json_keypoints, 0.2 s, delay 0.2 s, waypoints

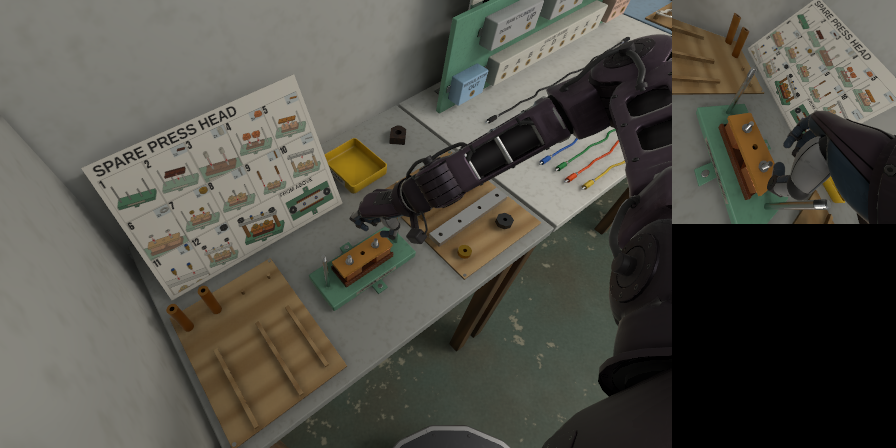R 384 -367 93, 1 0 -100, 100 -4 1, 12, tips 14 22 91, 15 57 92, 5 37 63, -8 34 56, -18 33 50. Base. Camera 248 50 741, 27 -51 -81, -92 -39 -6
{"arm": {"points": [383.2, -366.8, 213.2, 368.2, -365.9, 93.0, 400.7, -367.1, 93.3], "thumb": [14.0, 21.9, 90.7], "index": [14.6, 57.1, 91.6], "middle": [5.4, 36.7, 62.6], "ring": [-8.1, 33.7, 55.6], "little": [-17.9, 33.0, 50.1]}, "base": [0.0, 0.0, 0.000]}

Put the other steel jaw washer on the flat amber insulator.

{"arm": {"points": [383.1, -367.0, 218.9, 368.2, -366.1, 98.8, 400.1, -367.2, 99.0], "thumb": [14.8, 21.7, 90.9], "index": [14.6, 58.0, 91.4], "middle": [5.4, 36.9, 62.8], "ring": [-8.2, 33.7, 55.2], "little": [-17.4, 33.1, 50.4]}, "base": [1.1, 0.2, 0.001]}
